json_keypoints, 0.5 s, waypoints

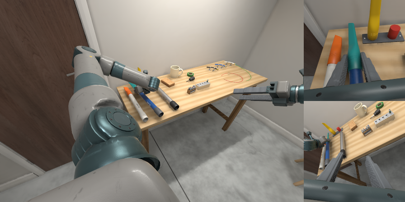R 680 310 1036, -20 83 -52, 75 -21 -63, 62. L 330 797 863, -9 78 -62, 99 11 -1, 35. Camera 92 80 1394, 34 68 -65, 90 -44 0
{"right": {"points": [703.4, 209.8, 1098.3, 649.3, 318.6, 1062.0, 710.7, 301.0, 1010.4]}, "left": {"points": [341.1, 704.0, 938.1, 357.5, 800.4, 863.2, 302.5, 794.1, 863.5]}}

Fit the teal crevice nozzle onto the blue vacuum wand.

{"right": {"points": [702.9, 209.5, 1099.1, 648.8, 318.5, 1063.1, 710.1, 300.8, 1011.3]}, "left": {"points": [342.4, 712.1, 918.4, 354.7, 807.6, 843.3, 309.5, 802.6, 843.4]}}
